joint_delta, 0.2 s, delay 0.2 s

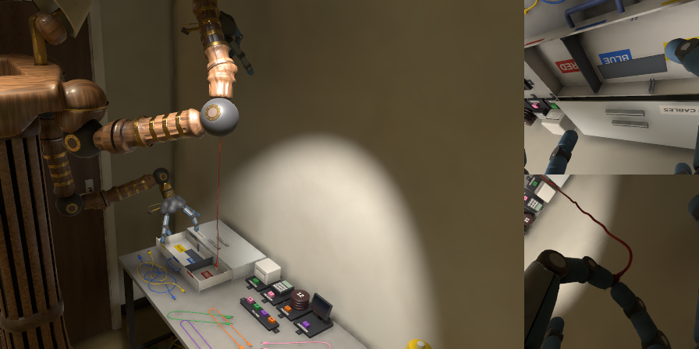R joints 53 101 -30 108 97 -111 59, 596 -261 1040, 58 25 -78, 81 -7 58, 4, tips 0 -11 163, 116 0 177, 0 12 163, -116 0 177. L joints -22 1 17 104 20 -90 -55, 594 95 168, 20 -37 -91, -41 81 -42, 153, tips 0 90 179, 146 0 158, 0 -83 179, -146 0 158. Torso joints 676. Base. Camera -294 -1619 1277, 57 72 -38, 80 -60 6

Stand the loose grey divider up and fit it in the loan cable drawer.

R500500501500501500500496t500508494i500500500m500486489r500500500 L582577560354676436230480t500487500i500500500m500508500r500500500
